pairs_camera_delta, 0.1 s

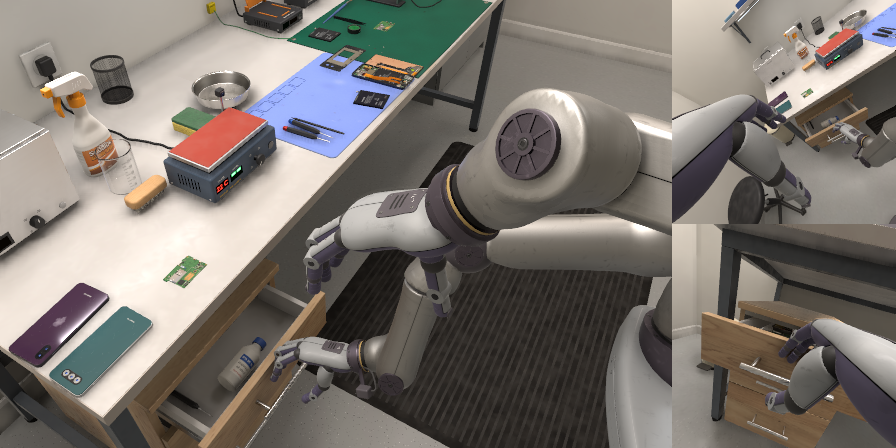R -90 330 1088, -53 72 46, -79 -61 5, 60, tips 17 13 137, 26 89 138, 5 90 138, -15 90 134. L 50 62 551, 0 72 70, 90 30 -32, 106, tips 17 12 136, 28 -115 137, 6 -116 138, -18 -116 134. Camera 1537, 0 -72 -70

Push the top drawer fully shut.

R: position x=-6 y=-2 z=+3 rotation rx=-0.2 ry=+0.1 rz=-0.2 grip=+1 thumb thumb_x=+0 thumb_y=+0 thumb_z=+0 index index_x=+0 index_y=+0 index_z=+0 middle middle_x=+0 middle_y=+2 middle_z=+0 ring ring_x=+0 ring_y=+0 ring_z=+0 | L: position x=+0 y=+0 z=+0
